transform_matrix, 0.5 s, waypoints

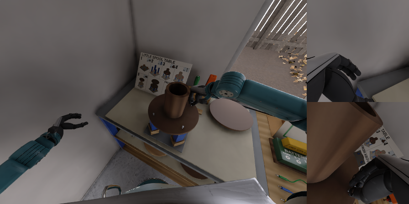R 467 -254 214, 0 0 -100, 98 19 0, 2, tips 15 38 124, 24 54 126, 6 56 126. L 457 344 156, 58 -58 -57, -71 -71 0, 57, tips 15 -11 124, 21 -83 125, 4 -83 125. Base. Head -6 48. Camera 126 -8 626, 66 -7 -74, -10 -99 0
right matrix: -0.193 0.981 -0.002 0.467 0.981 0.193 -0.003 -0.254 -0.002 -0.003 -1.000 0.214; gripper: 0.002; thumb: 0.015 0.038 0.124; index: 0.024 0.054 0.126; middle: 0.006 0.056 0.126
left matrix: 0.405 -0.706 0.581 0.457 -0.406 -0.708 -0.578 0.344 0.819 -0.002 -0.573 0.156; gripper: 0.057; thumb: 0.015 -0.011 0.124; index: 0.021 -0.083 0.125; middle: 0.004 -0.083 0.125
base: 0.000 0.000 0.000
head: -0.100 0.840

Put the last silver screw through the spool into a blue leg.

right matrix: -0.194 0.981 -0.002 0.467 0.981 0.194 -0.002 -0.254 -0.001 -0.002 -1.000 0.207; gripper: 0.000; thumb: 0.015 0.041 0.123; index: 0.023 0.052 0.125; middle: 0.006 0.055 0.125
left matrix: 0.404 -0.708 0.579 0.457 -0.407 -0.707 -0.579 0.344 0.819 -0.002 -0.574 0.156; thumb: 0.016 -0.010 0.124; index: 0.021 -0.082 0.125
head: -0.098 0.840
